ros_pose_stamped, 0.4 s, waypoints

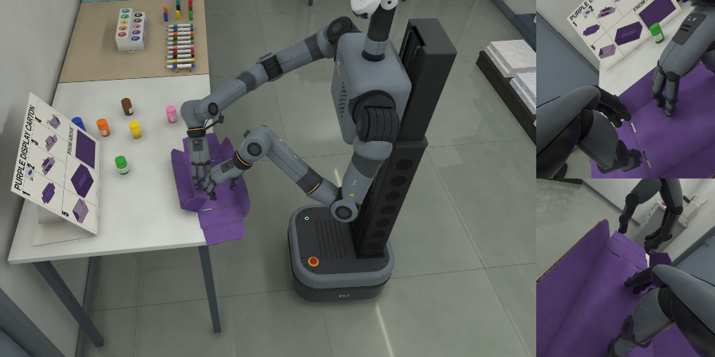R 569 65 815, -6 6 -100, -3 100 7, 96, tips 16 -18 119, 29 106 123, 6 107 125, -18 107 121. L 514 191 880, 3 0 -100, -98 -20 -3, 47, tips 17 -15 124, 26 -78 125, 6 -79 124, -15 -78 121. Base. Camera 453 1104 1989, -6 -65 -76, -100 7 2
right_pose: {position: {x: 0.5687, y: 0.0649, z: 0.8152}, orientation: {x: 0.014, y: -0.999, z: -0.032, w: 0.031}}
right_gripper: {position: 0.0960}
right_thumb: {thumb_x: 0.0163, thumb_y: -0.0183, thumb_z: 0.1186}
right_index: {index_x: 0.0291, index_y: 0.1063, index_z: 0.1234}
right_middle: {middle_x: 0.0056, middle_y: 0.1073, middle_z: 0.1245}
right_ring: {ring_x: -0.0180, ring_y: 0.1068, ring_z: 0.1211}
left_pose: {position: {x: 0.5138, y: 0.1908, z: 0.8799}, orientation: {x: -0.774, y: 0.633, z: -0.014, w: 0.010}}
left_gripper: {position: 0.0468}
left_thumb: {thumb_x: 0.0168, thumb_y: -0.0152, thumb_z: 0.1236}
left_index: {index_x: 0.0264, index_y: -0.0784, index_z: 0.1247}
left_middle: {middle_x: 0.0056, middle_y: -0.0787, middle_z: 0.1244}
left_ring: {ring_x: -0.0154, ring_y: -0.0783, ring_z: 0.1209}
base: {forward: 0.0000, left: 0.0000, turn_left: 0.000}

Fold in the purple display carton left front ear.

right_pose: {position: {x: 0.5673, y: 0.0602, z: 0.8030}, orientation: {x: 0.014, y: -0.999, z: -0.017, w: 0.039}}
right_gripper: {position: 0.0934}
right_thumb: {thumb_x: 0.0153, thumb_y: -0.0169, thumb_z: 0.1186}
right_index: {index_x: 0.0291, index_y: 0.1059, index_z: 0.1235}
right_middle: {middle_x: 0.0056, middle_y: 0.0957, middle_z: 0.1265}
left_pose: {position: {x: 0.4701, y: 0.2652, z: 0.8867}, orientation: {x: -0.768, y: 0.629, z: -0.078, w: 0.091}}
left_gripper: {position: 0.0467}
left_thumb: {thumb_x: 0.0168, thumb_y: -0.0158, thumb_z: 0.1239}
left_index: {index_x: 0.0261, index_y: -0.0781, index_z: 0.1248}
left_middle: {middle_x: 0.0056, middle_y: -0.0793, middle_z: 0.1244}
left_ring: {ring_x: -0.0155, ring_y: -0.0784, ring_z: 0.1210}
base: {forward: 0.0001, left: 0.0000, turn_left: 0.000}
